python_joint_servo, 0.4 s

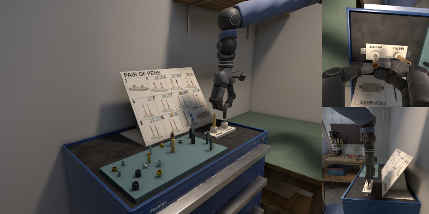R joints 117 61 -128 118 -72 5 63, 636 -424 93, 0 0 -100, 16 99 0, 3, tips 0 -15 159, 15 13 161, -15 8 159. Torso joints 818. Base. Camera 304 400 312, 62 -75 -23, -77 -63 -2
arm.servo_j([2.047, 1.062, -2.226, 2.066, -1.264, 0.083, 1.105])
arm.gripper.move(0.003)
arm.move_thumb(0.000, -0.015, 0.159)
arm.move_index(0.015, 0.013, 0.161)
arm.move_middle(-0.015, 0.008, 0.159)
torso.move(0.818)
base.move(0.000, 0.000, 0.000)

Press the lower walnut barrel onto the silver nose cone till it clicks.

arm.servo_j([2.033, 1.064, -2.227, 2.065, -1.254, 0.070, 1.104])
arm.gripper.move(0.000)
arm.move_thumb(0.000, -0.012, 0.158)
arm.move_index(0.015, 0.009, 0.159)
